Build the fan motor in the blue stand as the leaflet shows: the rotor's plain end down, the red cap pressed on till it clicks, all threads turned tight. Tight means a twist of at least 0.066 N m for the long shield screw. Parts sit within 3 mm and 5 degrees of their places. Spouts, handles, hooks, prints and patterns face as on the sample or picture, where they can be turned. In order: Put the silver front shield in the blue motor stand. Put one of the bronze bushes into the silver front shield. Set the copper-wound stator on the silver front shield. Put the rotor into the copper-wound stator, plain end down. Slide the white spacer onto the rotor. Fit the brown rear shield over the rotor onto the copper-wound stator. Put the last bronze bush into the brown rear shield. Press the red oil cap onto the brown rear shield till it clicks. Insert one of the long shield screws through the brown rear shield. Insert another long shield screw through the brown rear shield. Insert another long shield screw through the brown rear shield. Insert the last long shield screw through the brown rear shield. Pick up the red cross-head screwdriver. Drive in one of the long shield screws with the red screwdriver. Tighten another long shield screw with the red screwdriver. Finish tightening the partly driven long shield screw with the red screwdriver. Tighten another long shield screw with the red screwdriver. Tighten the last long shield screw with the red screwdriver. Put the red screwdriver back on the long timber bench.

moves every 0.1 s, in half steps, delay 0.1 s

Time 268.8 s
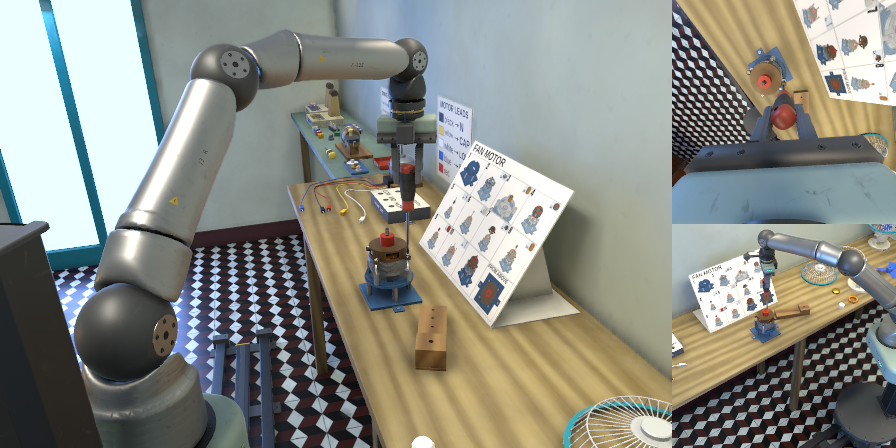C522 R531589508499600500593501462031e457527456

R500490500501484498500
R500490500502436501500
R498494499500406500500e507492489
R498498501500392500500
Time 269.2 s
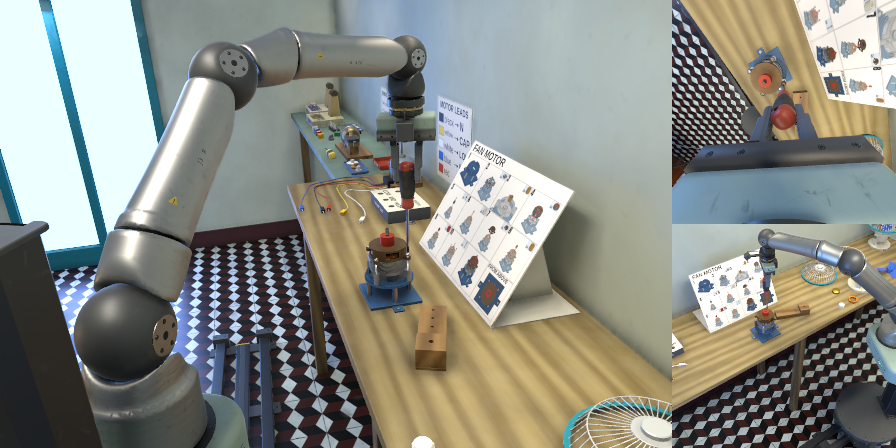C522 R531587508500600500600500500031e458526454

R496498501500390500500
R501498498500392500500
R498498499500390500500
R498498499500390500500
